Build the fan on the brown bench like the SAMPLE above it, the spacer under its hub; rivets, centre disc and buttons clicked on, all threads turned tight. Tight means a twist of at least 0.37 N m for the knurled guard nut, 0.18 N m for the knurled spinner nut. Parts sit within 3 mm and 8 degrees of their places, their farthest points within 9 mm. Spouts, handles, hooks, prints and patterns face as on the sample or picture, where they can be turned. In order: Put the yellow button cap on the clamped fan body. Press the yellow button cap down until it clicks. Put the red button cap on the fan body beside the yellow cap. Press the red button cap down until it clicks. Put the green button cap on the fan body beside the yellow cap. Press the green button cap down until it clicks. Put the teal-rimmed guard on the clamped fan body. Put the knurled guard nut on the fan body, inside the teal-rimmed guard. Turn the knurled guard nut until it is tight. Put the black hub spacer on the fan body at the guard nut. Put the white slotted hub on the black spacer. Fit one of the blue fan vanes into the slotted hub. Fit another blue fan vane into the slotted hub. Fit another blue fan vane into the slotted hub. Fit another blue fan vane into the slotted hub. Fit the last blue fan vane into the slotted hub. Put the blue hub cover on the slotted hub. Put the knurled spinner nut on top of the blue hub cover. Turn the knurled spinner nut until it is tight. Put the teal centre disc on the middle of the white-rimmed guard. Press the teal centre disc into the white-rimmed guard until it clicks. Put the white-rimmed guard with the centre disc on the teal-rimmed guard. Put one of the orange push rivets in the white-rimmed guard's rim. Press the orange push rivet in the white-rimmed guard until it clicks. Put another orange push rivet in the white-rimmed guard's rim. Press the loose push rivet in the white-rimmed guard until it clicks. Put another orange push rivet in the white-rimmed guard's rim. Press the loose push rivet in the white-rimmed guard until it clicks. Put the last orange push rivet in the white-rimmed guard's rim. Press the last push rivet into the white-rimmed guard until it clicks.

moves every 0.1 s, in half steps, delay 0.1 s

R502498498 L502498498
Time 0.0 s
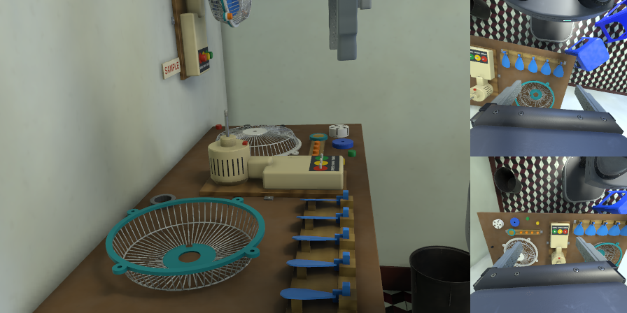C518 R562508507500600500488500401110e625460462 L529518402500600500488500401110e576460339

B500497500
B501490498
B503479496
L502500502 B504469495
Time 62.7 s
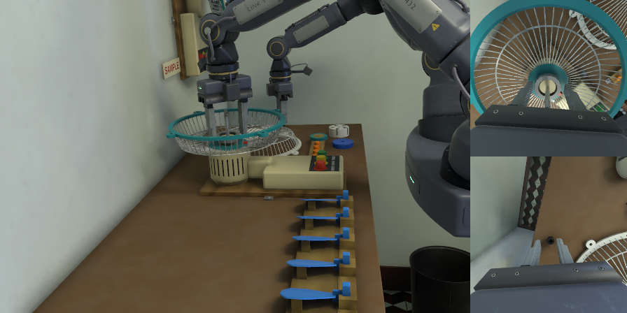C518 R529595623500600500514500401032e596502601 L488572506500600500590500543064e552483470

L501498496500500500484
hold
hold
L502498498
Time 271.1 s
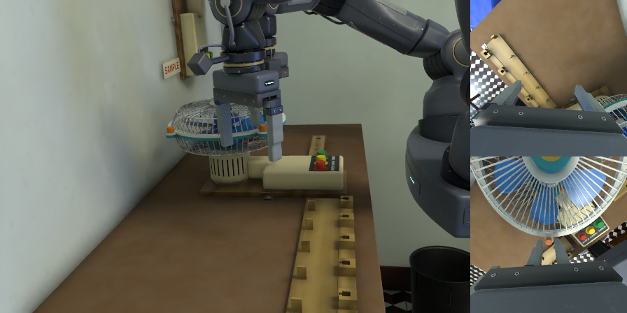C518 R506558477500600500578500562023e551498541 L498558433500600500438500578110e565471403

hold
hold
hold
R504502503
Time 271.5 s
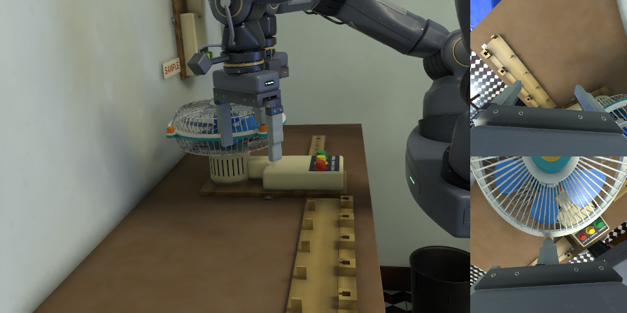C518 R506558477500600500578500562000e551498541 L498558433500600500438500578110e565471403

R504504503
R502504502
hold
hold
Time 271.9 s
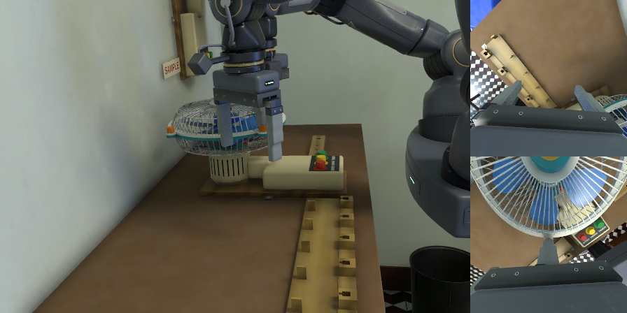C518 R506559477500600500578500562000e550499541 L498558433500600500438500578110e565471403

R502508500
R502518500500500498500
R504524501
R504530501
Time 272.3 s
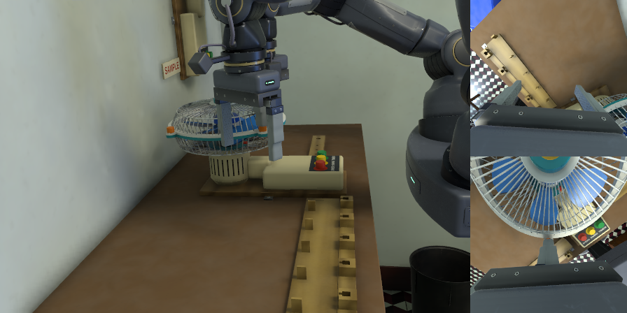C518 R506559477500600500578500562000e550499541 L498558433500600500438500578110e565471404

R504534501
R504540501
R504542501
hold
R504534501
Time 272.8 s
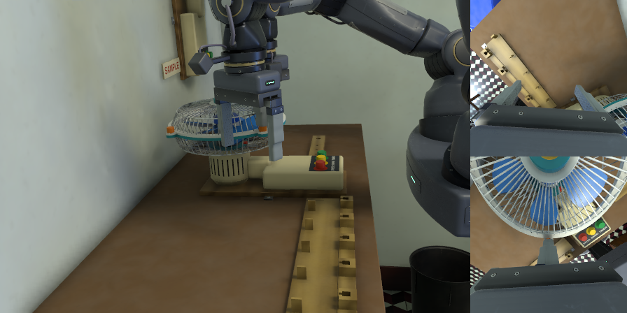C518 R506559477499600500578501562000e550499541 L498558434500600500438500578110e564471404

R502522500
R502512500
R502502500
R502500500
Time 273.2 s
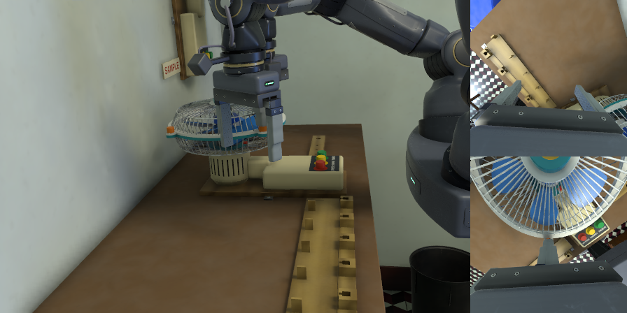C518 R506559477501600500578499562000e550499541 L498559433500600500438500578110e564471404

R502500500500500502500
hold
hold
R502484500e498502502
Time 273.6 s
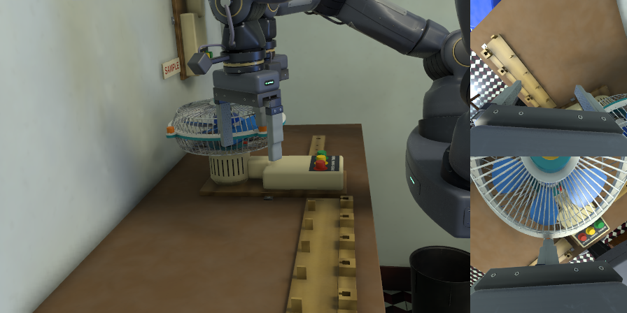C518 R506559477500600500578500562000e551498541 L498558433500600500438500578110e565471403

R505466505500500500540
R518456523500500500540
R533458542500498500540
R548462565500500500540
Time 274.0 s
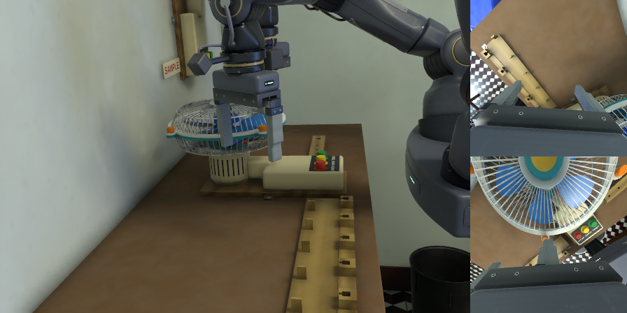C518 R508552480500600500578500562000e552496543 L498558433500600500438500578110e565470403

R558472577500500500540
R563480584500500500540e557472583
R565484586500500500540e563474584
R565488584498500498540e568474575
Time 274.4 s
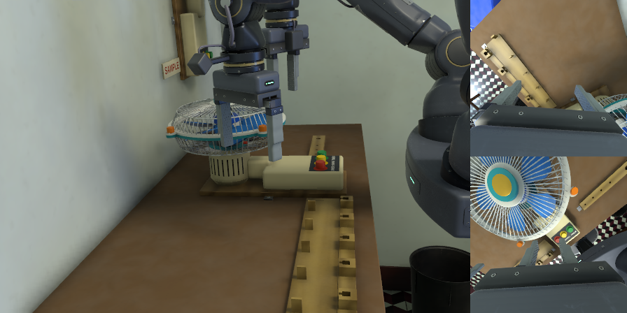C518 R522546499499600500578500562057e566487564 L498558433500600500438500578110e565471403

R567488584500500498540e579472570
R565488584500500500539e587474561
R563488582e592474554
R562488579
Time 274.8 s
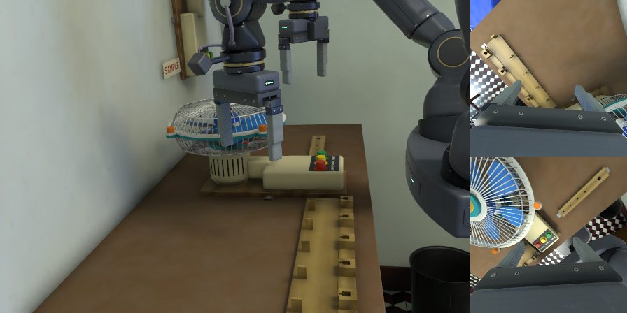C518 R534544515499600500578501562107e581482575 L498558433500600500438500578110e565471403

R557490573
R542498554
R527504533
R513502516
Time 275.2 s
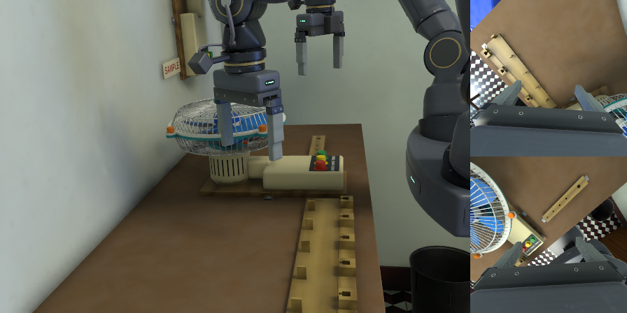C518 R544543529499600500578501562110e601477582 L498558434500600500438500578110e565470403

R505500505
hold
hold
hold
